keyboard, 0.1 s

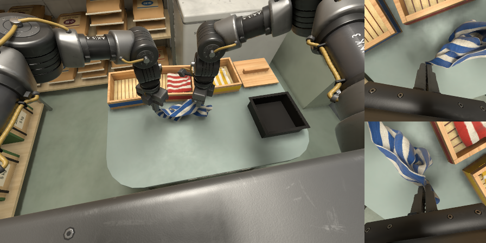R 70 577 413, -3 100 0, 27 1 96, 4. L -110 581 393, 0 100 -1, 87 0 -49, 2. Camera 681, 0 87 49, 100 0 0

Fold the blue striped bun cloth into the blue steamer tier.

R> r2 w1 x4 L> a1 r3 e1 x2
